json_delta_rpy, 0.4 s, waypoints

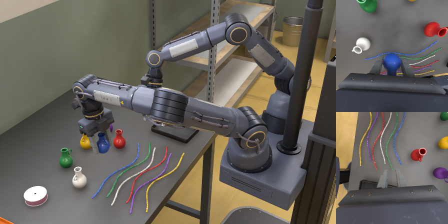R 443 230 109, -15 40 -90, 94 33 -1, 21. L 462 469 113, -15 -4 -99, -13 -99 6, 48. Camera -389 1272 956, 50 -69 -52, -81 -58 0

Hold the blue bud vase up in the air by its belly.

{"right": {"position": {"x": 0.0, "y": -0.1, "z": 0.2}}, "left": {"position": {"x": 0.8, "y": -4.7, "z": 13.0}, "rotation": {"roll": -12.1, "pitch": -8.4, "yaw": 10.6}, "grip": 0.36}}
